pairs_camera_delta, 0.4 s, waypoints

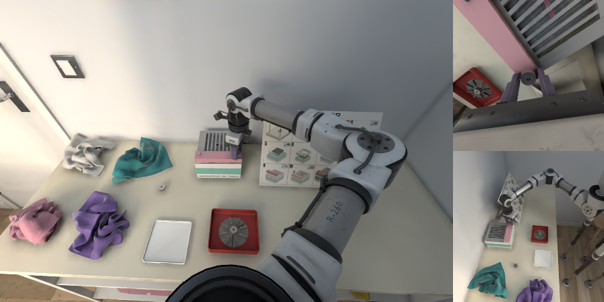R 39 6 762, 0 70 71, 39 -66 65, 38. Base. Head 2 46. Camera 683, 0 -70 -72

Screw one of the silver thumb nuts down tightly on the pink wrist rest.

position x=+0 y=-1 z=-1 rotation rx=-0.1 ry=-36.6 rz=-37.6 | head pan=-0.1 tilt=-0.1
